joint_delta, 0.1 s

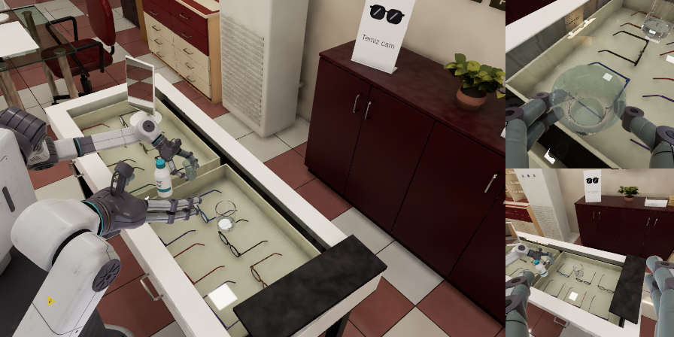R joints 84 37 -43 100 -81 69 -99, 519 -1 596, 30 84 -45, 94 -35 -3, 126, tips 0 -75 146, 12 74 147, -12 74 147. L joints -27 30 46 84 -90 60 -164, 366 641 44, 73 -19 -66, -25 -97 0, 55, tips 0 36 145, 12 -35 147, -12 -38 146. Torso joints 270. Camera 747 -497 1130, -8 74 -67, 99 13 2

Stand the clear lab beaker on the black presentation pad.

L497500503503501501501511t500507500i500493500m500495500
